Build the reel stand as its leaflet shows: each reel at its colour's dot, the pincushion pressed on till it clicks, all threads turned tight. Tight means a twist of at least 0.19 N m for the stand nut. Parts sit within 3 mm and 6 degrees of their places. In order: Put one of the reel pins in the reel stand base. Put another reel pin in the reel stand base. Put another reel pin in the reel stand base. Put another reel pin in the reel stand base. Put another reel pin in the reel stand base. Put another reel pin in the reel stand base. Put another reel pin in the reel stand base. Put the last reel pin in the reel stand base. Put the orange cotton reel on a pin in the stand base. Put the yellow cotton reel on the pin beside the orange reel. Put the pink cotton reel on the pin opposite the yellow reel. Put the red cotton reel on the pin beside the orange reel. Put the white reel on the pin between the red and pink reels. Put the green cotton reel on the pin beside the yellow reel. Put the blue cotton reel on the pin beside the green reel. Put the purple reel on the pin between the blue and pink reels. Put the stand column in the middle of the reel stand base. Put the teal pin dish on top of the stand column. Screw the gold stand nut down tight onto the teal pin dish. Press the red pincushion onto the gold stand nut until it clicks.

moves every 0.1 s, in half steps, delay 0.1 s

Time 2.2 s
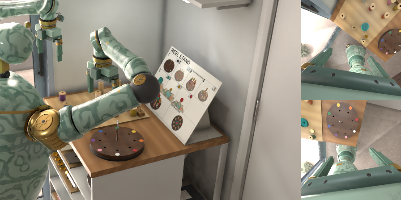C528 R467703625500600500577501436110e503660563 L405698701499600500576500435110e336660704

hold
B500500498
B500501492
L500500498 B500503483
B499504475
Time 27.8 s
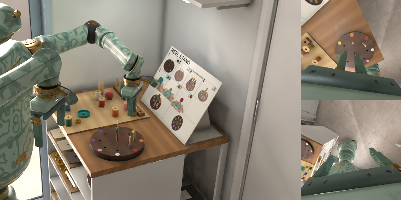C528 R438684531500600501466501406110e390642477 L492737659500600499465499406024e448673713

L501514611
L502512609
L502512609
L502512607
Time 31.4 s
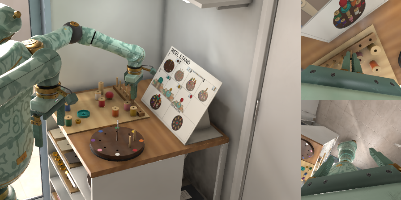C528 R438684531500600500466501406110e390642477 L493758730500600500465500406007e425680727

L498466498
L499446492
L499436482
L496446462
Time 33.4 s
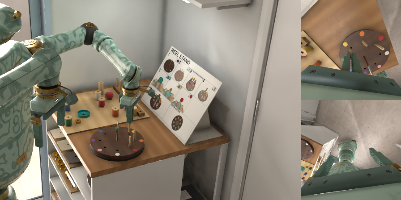C528 R438684530500600500466501406110e390642478 L490752665500600500465500406007e445676717

hold
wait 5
L498502500
L498504498
L498506498
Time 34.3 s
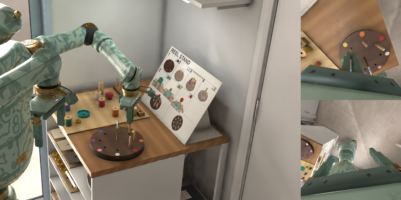C528 R438684530500600501466501406110e390642477 L491752665500600500465500406007e445677717

L498508500
L498510500
L500510500
L500510500
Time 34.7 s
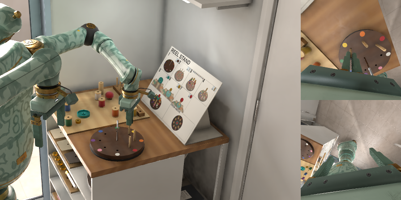C528 R438684530500600500466501406110e390642477 L490754665500600500465500406007e445677716

L500510500
L500510500
L500510500
L498510500
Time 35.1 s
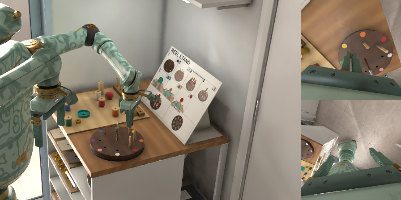C528 R438684530500600500466501406110e390642477 L490757665500600500465500406007e446678716

L498510500
L500508500
hold
hold
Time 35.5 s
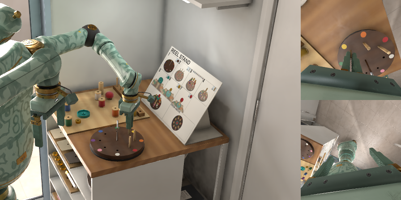C528 R438684530500600500466501406110e390642478 L490758665500600500465500406007e446678716

hold
L500500500
L500500500500500498510
L500498500500500500509
L500498500500500500500
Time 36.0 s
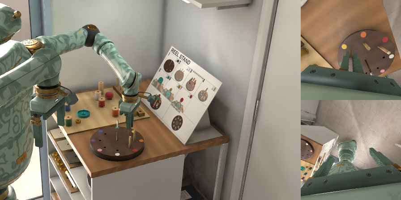C528 R438684530500600500466501406110e390642477 L490758665500600500465500406017e446678716

L500498500
hold
hold
L498484500
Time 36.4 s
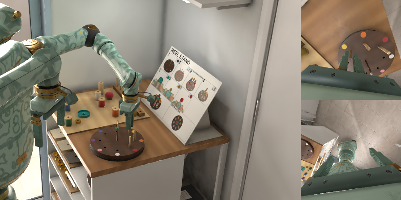C528 R438684530500600500466501406110e390642478 L490758665500600500465500406016e446678716

L498464500
L499438504
L498422510
L498424527
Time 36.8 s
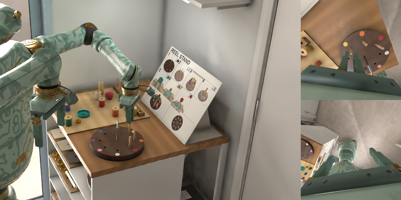C528 R438684530500600501466501406110e390642477 L490747666501600500465500406016e443676718

L499436547500500500508
L499464571
L498486591
L497504602500500502500
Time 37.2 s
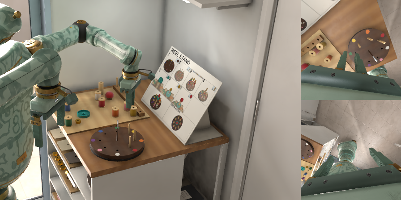C528 R438684530500600501466501406110e390642477 L490738680501600500465500406024e433677724

L498512604
L498514606
L498514606
L498514606e463514510
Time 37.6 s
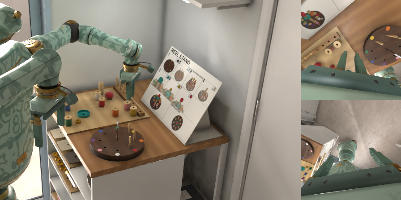C528 R438684530500600501466501406110e390642477 L490740699500600499465499406024e425679727

L498514604e471514506
L498512604e477512506
L499512601e484508502
L498516595
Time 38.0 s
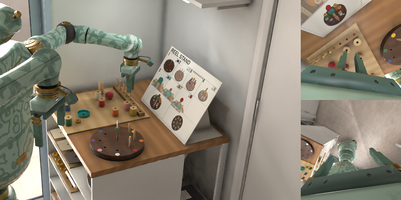C528 R438684531500600501466501406110e390642477 L489743721500600499465499406024e418681729

L499518585
L498522565
L500522542
L501516522
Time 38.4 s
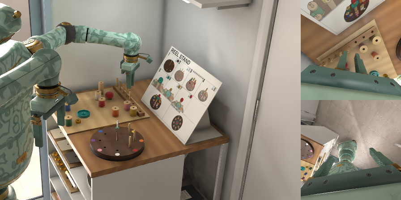C528 R438684531500600501466501406110e390642477 L489748738500600499465499406024e419682729

L501508506
hold
hold
L500500500
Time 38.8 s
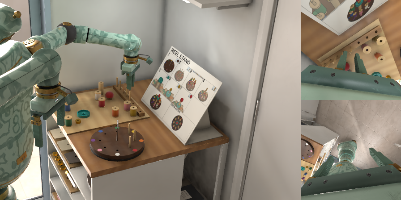C528 R438684530500600500466501406110e390642477 L489749739500600500465500406024e419681729

hold
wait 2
L498508500
L498520500
L500530500
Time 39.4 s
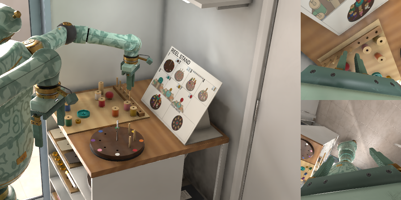C528 R438684530500600500466501406110e390642477 L489751739500600500465500406024e419681729

L502534500
L500530500
L498520500
L498510500
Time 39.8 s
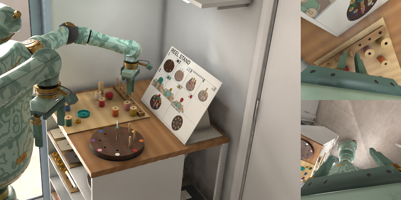C528 R438684531500600500466501406110e390642477 L489757739500600500465500406024e421681728

hold
hold
L500498500500500500476
hold
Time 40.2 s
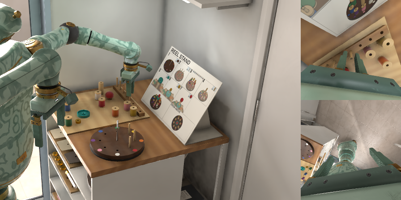C528 R438684531500600500466501406110e390642477 L489759739500600500465500406024e421681728

hold
hold
hold
hold
L500482500
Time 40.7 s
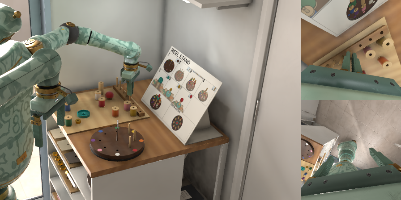C528 R438684531500600500466501406110e390642477 L489758739500600500465500406007e421681728

L498462498
L497438490
L496424476e481504505
L495430452e484504504
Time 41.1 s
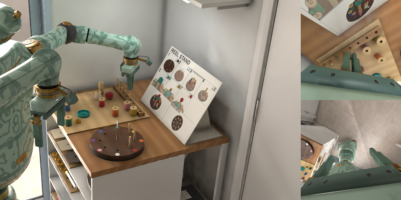C528 R438684531500600500466501406110e390642477 L489749737501600500465500406007e419681729

L493444428e488500504
L490462408e494498501
L488476397e502500500
L489480390
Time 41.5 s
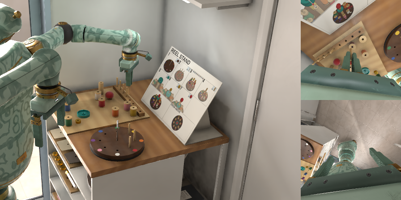C528 R438684531500600500466501406110e390642478 L487738722501600501465501406007e416682730

L489482390
L489482390
L487482391
L487482389
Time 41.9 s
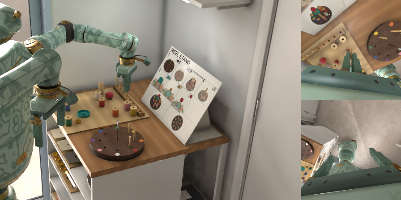C528 R438684531500600500466500406110e390642478 L485734696501600501465501406007e421679728

L487482389
L489482390
L487482391
L487482391498500500500
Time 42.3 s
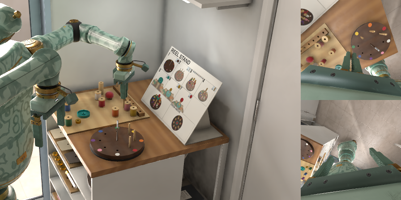C528 R438684531500600500466500406110e390642478 L483730676500600501465501406007e429677726

L487482391
L487482391e574474454
L488484393e573468446
L489496401
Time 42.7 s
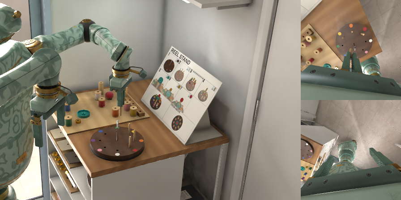C528 R438684531500600500466500406110e390642478 L481727654501600501465501406007e443673717

L490512408
L493542428
L495568452
L496586476
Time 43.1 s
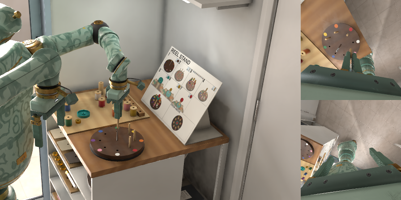C528 R438684530500600500466501406110e390642478 L479734636500600501465501406007e458671704

L499588492
L500576500
L500556502
L500532502
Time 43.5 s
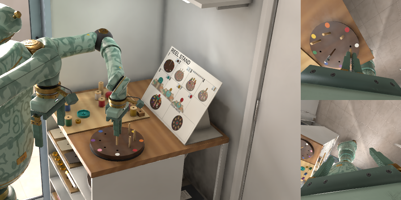C528 R438684531500600500466501406110e390642478 L479749635500600500465500406007e460677702

L498516500
hold
hold
L500500502
